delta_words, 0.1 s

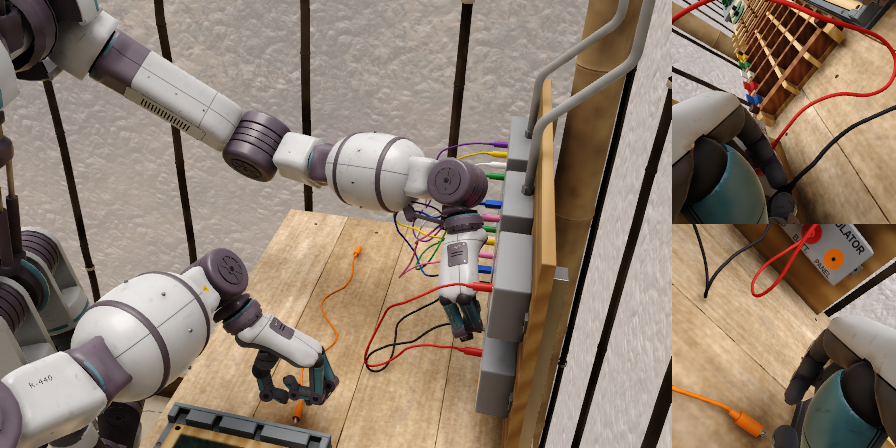R -62 828 785, 3 98 -22, 98 -7 -18, 11, tips 24 36 133, 26 81 135, 8 54 93. L 235 756 886, 34 93 -11, 26 1 96, 0, tips 26 -43 134, 27 -70 135, 9 -56 80. Base. Camera 872, 0 52 85, 100 0 0

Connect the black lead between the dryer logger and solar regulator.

R right 1 down 1 close 1t500500500i500500500m500500500 L right 7 up 1 near 2 tipaway 0t502474485i506523484m500500499 B500500500
